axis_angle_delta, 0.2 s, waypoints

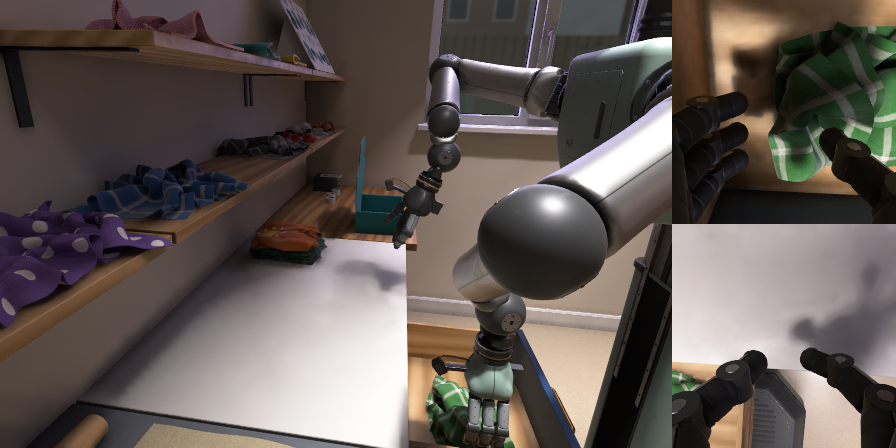R 453 -158 913, 40 6 -92, 15 -99 0, 22, tips 0 -21 145, 23 99 132, 0 19 146, -23 102 129. L 281 195 703, 1 0 -100, 1 -100 0, 50, tips 0 34 145, 23 -33 147, 0 -33 147, -23 -33 146. Base. Camera 445 797 1268, 16 -93 -32, -98 -18 2

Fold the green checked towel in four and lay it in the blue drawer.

right position: -2.0 2.1 -1.0; rotation: 0.02 0.72 0.69 2.2; gripper: 2.3; thumb: 0.0 0.0 0.0; index: 0.0 0.5 -0.5; middle: 0.0 0.0 0.0; ring: 0.0 0.0 -0.1
left position: 0.2 0.1 1.4; rotation: 0.95 0.22 -0.23 0.1; gripper: 5.0; thumb: 0.0 0.0 0.0; index: 0.0 0.0 0.0; middle: 0.0 0.0 0.0; ring: 0.0 0.0 0.0
base: 0.0 0.0 0.0
